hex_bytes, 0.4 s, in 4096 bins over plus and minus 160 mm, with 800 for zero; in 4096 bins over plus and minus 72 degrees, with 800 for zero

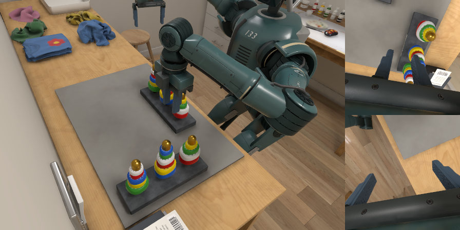R -77 442 1060, 0 100 0, -92 0 -38, 110. L 24 447 513, 0 100 0, 59 0 -81, 35. Base. Camera 700, 4 69 72, 100 -6 0

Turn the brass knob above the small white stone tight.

62678583B7F67FA75E00A800800800800800800AE1800800800
